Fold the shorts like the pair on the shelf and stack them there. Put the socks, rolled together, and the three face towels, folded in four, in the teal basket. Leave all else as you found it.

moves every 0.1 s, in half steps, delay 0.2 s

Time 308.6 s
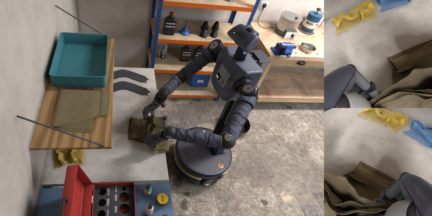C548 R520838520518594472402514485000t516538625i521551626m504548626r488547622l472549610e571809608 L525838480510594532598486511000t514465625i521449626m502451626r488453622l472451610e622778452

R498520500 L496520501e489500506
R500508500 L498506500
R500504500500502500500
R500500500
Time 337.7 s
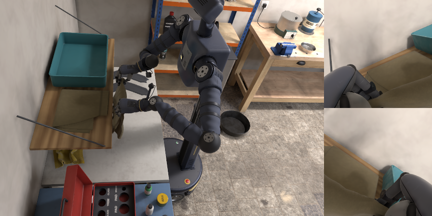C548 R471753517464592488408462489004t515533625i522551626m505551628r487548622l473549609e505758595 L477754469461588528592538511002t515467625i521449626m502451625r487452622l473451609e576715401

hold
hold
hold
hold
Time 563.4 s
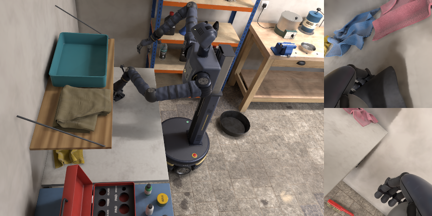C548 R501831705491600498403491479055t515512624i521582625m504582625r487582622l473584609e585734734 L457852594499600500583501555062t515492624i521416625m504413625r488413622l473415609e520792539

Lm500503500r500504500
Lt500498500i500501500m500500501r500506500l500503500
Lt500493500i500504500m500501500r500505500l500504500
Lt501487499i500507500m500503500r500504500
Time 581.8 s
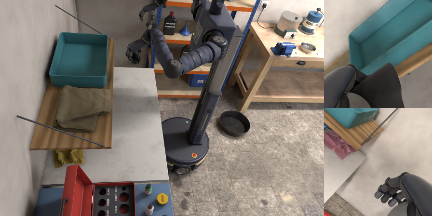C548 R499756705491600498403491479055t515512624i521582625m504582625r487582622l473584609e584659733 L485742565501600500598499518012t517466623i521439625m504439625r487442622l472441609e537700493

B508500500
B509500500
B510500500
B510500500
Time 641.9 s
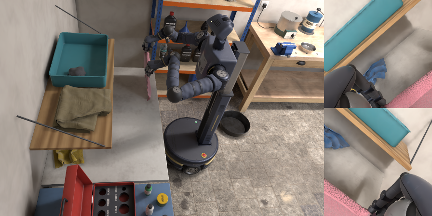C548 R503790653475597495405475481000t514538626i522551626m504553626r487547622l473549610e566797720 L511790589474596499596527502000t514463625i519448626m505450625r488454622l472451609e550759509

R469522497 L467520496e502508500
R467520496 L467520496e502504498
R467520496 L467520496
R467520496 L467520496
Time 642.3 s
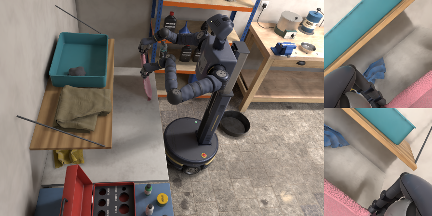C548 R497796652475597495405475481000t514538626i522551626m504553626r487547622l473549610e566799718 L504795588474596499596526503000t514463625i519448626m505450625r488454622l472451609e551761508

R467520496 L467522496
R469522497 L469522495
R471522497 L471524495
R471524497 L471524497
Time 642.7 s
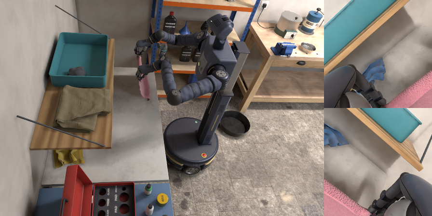C548 R489800651475597495405475481000t514538626i522551626m504553626r487547622l473549610e564801716 L497800587474596499596526503000t514463625i519448626m505450625r488454622l472451609e551763508

R471526497 L469524497
R471526497 L471526495
R471526497 L471526495e499506504
R471526497 L471524495
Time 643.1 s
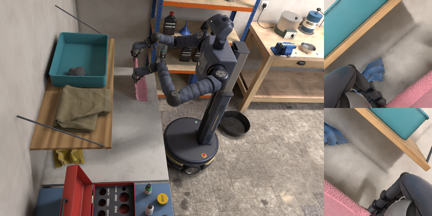C548 R483806651475597495405475481000t514538626i522551626m504553626r487547622l473549610e563803713 L490805586474596499596526502000t514463625i519448626m505450625r488454622l472451609e551767509

R471526497 L471524497
R473526497 L473528497
R473526497 L473528497
R473528497 L473528497
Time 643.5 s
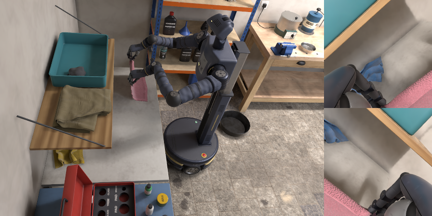C548 R477811650475597495405475481000t514538626i522551626m504553626r487547622l473549610e562805710 L484811585474596499596526503000t514463625i519448626m505450625r488454622l472451609e550769511

R473528497502500500500 L475528496502500498500
R475528496502500498500 L475528496501500496500
R475528496501500496500 L475528496499500496500
R475530498501500496500 L475530496499500496500
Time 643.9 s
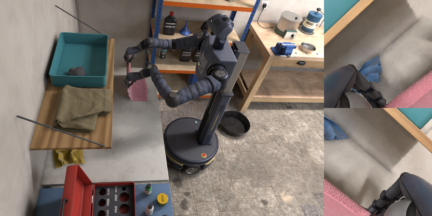C548 R471818649476597495405475480000t514538626i522551626m504553626r487547622l473549610e561806707 L478817585475597499597525503000t514463625i519448626m505450625r488454622l472451609e550772513

R477530498501500496500 L475530496501500496500e494504513
R482522499 L481522497
R488512500500500498500 L489510498500500498500
R496504499 L498506498
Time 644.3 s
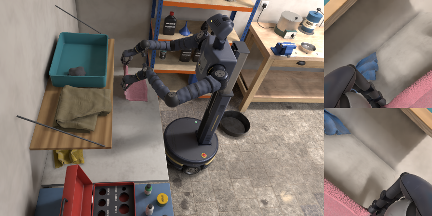C548 R466824649479598496404479480000t514538626i522551626m504553626r487547622l473549610e559807704 L473824584478598499598522503000t514463625i519448626m505450625r488454622l472451609e549773515

hold
hold
hold
hold
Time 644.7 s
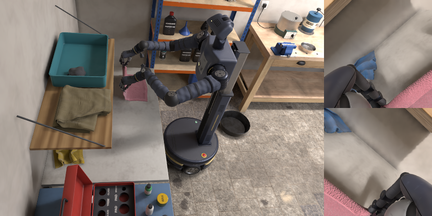C548 R465825649480598496404479480000t514538626i522551626m504553626r487547622l473549610e558807703 L472825584479598499598521502000t514463625i519448626m505450625r488454622l472451609e548773515

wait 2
R504502501 L504502501
R509504503 L509504503
R517508503502500498500 L517508503502498498500
R523512504501500496500 L523512504501498496500
R527514503501500496500 L527514505499500494500
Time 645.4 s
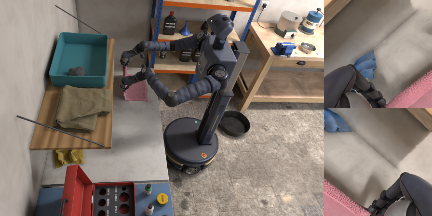C548 R467826649480598496404480480000t514538626i522551626m504553626r487547622l473549610e559807704 L474826584479598499598521503000t514463625i519448626m505450625r488454622l472451609e549774515

R527514503501502496500 L529514505499500494500
R527512505501502496500 L529514505501500494500
R529514503501500494500 L529514505
R529512503501500494500 L529512503501498494500
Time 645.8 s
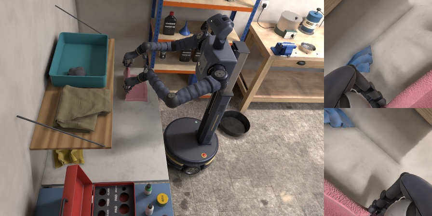C548 R472829650484599497403483481000t514538626i522550626m504553626r487547622l473549610e563808706 L480829585484599499599516503000t514464625i519449626m505450625r488454622l472451609e550776514

R529512503501500494500 L529512503
R529514503501502494500 L527512503499498494500e501498496
R529514503501502494500 L529514503499498492500
R529514503503502493500e510498512 L527514503501500492500
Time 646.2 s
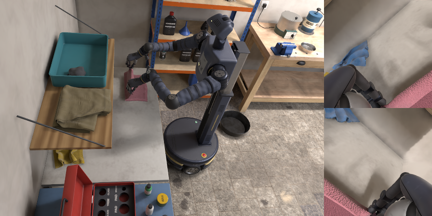C548 R479832651488599498403488481000t514538626i522550626m504553626r487547622l473549610e566809709 L486832586487599500599513505000t514464625i519449626m505450625r488454622l472451609e550777514

R527512503501502494500 L527514503501500494500
R527512503501502492500 L527514503501498494500
R529514503503500491500 L529514503501498492500
R527516503503500491500 L529514503500498490500
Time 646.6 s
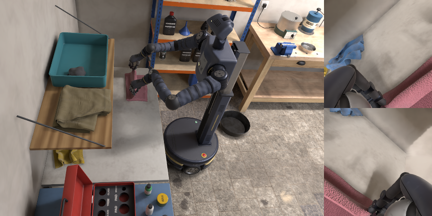C548 R485835651493600499402493483000t514538626i522550626m504553626r487547622l473549610e568809711 L492835587492600500600508506000t514464625i519449626m505450625r488454622l472451609e551778513

R527516503500502490500 L527514503500498490500
R527514503500502490500 L525514504500500490500
R527514503502500489500 L527514503500500490500
R525516504502500489500 L527516503501500492500
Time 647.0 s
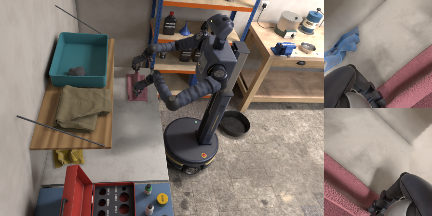C548 R491838652500600500401499484000t514538626i522550626m504553626r487547622l473549610e570810712 L498838588499600500600501507000t514464625i519449626m505450625r488454622l472451609e552780513

R525516502503500491500 L527518503501500492500
R525518504503500491500 L525518502500500490500
R525518504503500491500 L523516502500500490500e500500500
R519514503501500492500 L518512501501500492500
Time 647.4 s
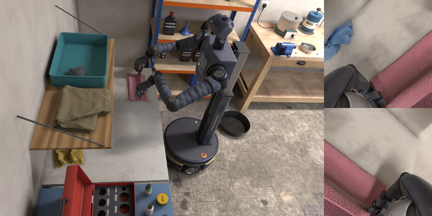C548 R497842653506600501402507484000t514538626i522550626m504552626r487547622l473549610e572810713 L504842588506600500600494507000t514464625i519449626m505450625r488454622l472451609e552782513

R511508502 L512508500
R504504501
R502500500 L502502500
hold
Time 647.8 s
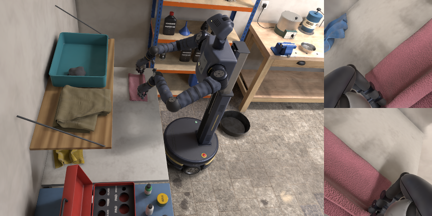C548 R500844653510599502402510484000t514538626i522550626m504552626r487547622l473549610e573810714 L507844588510600501599490507000t514464625i519449626m505450625r488454622l472451609e552782513

hold
R500502500 L500502500
R502504500500502500500 L502504500500498500500
R504508499 L504508497
R504512499501502504500 L506512497500498502500
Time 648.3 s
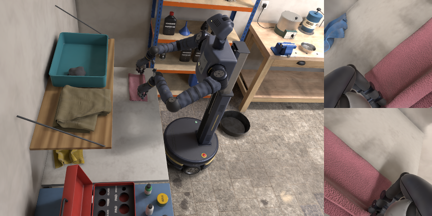C548 R500844653510599502402510484000t514538626i522550626m504552626r487547622l473549610e574810714 L507844588510600501599490507000t514464625i519449626m505450625r488454622l472451609e553782513

R504514499499502506500 L506514497499498504500
R504514501499500506500 L506514499499498506500
R505512503499500508500 L504514499499500508500
R504514501500500510500 L504514499500500510500
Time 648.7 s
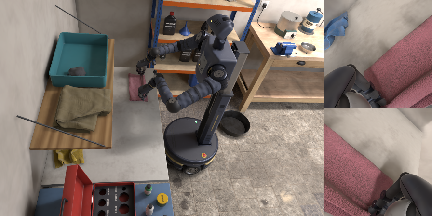C548 R501847653506600501401506485000t514538626i522550626m504552626r487547622l473549610e576811714 L508847588506600501599494509000t514464625i519449626m505450625r488454622l472451609e553784513

R502510502499500508500 L504510499499500508500
R502506502499500506500 L504508499499500506500
hold
hold
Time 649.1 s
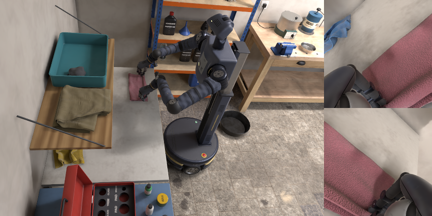C548 R501849653501600500401501485000t514538626i522550626m504552626r487547622l473549610e579812716 L509849588501600500600499508000t514464625i519449626m505450625r488454622l472451609e554786513

hold
R502502500t503524491i498488495m500495497r500502500l499502500 L502502500t503479492i501513495m500503498r499497500l500498500
R504502501t502509495i499501499m500504498r499510501l498508501 L504502499t502492496i502499499m499493500r499492500l499491501
R504500501t501492498i500515500m500513499r500516500l498521501 L506502499t501508499i502486500m500487500r499483500l499481501
R504500501t501486499i500519500m501517500r500517500l500521500 L506502499t500514500i501482500m500482501r500482500l500479500
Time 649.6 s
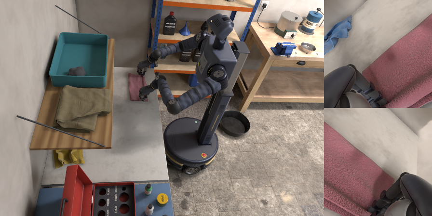C548 R502849653500600500401500485000t514537626i521550626m503553626r487550622l472552610e580812716 L509849588500600500600500509000t515463625i520448626m504449625r487451622l472449610e555786512

R506500501t502484499i500520498m500515500 L506500501t499517501i500482499m500485501l501486499
R506500501t501489500i499516497m500507500r500509500 Lt500510501i500486499r501490500l501493499
R504500501t500496500i500508499l501502499 L504500501t500503500i500491498
R504500501t500500501i500500501 L506500501i500497500
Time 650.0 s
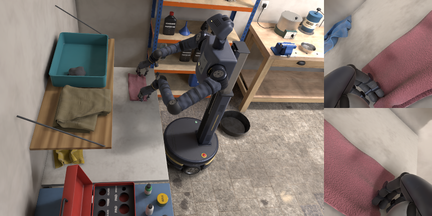C548 R503849654500600500401500485033t515523624i521571624m504570625r487567622l472572610e581812717 L510849588501600500600499509033t515477625i521428625m504431625r487433622l472429609e555787512

R506500501 L506500501i500503501
R506500501t500501500i500496501 L506500499i500505501
R506500499 L506500499t500495499i500499500m500502499r500503500l500502500
R506500499 L504500499t501490498i500500499m500503499
